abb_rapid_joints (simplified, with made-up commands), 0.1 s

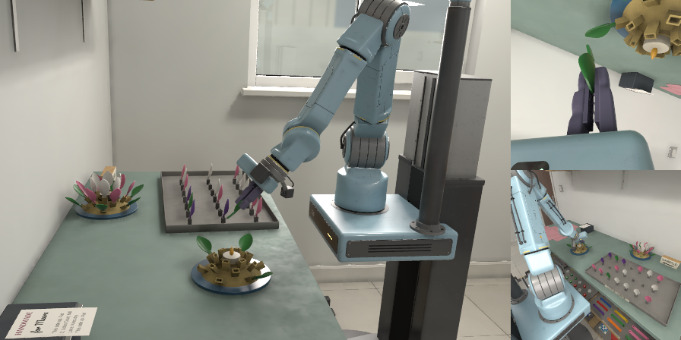R joints -77 28 -40 135 41 -15 -33, 439 261 133, 66 7 -75, -54 74 -41, 3. Torso joints 472. Base. Camera 580 1326 508, -15 -95 -27, -99 14 4
MoveAbsJ [-77.1,28.4,-39.7,134.7,41.0,-15.4,-32.5], v10, fine, tool0;
g_MoveTo 2.8;
Set_torso [472.2];
Set_base [0.0,0.0,0.0];

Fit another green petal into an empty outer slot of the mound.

MoveAbsJ [-89.4,34.6,-44.5,135.7,42.8,-19.6,-37.9], v500, fine, tool0;
g_MoveTo 0.0;
Set_base [0.0,0.2,0.0];
